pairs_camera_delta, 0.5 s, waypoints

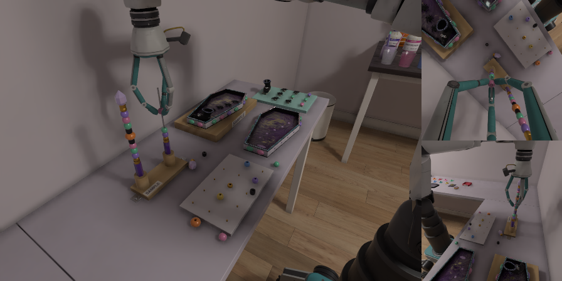R -131 -81 637, 3 82 57, -24 56 -79, 12, tips 0 -13 199, 11 6 199, -11 6 199. Camera 492, -3 -82 -57

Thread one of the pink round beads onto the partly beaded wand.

position x=+1 y=+36 z=+25 rotation rx=+0.0 ry=-0.1 rz=+0.1 grip=+2 thumb thumb_x=+0 thumb_y=-1 thumb_z=+0 index index_x=+1 index_y=+1 index_z=+0 middle middle_x=-1 middle_y=+1 middle_z=+0
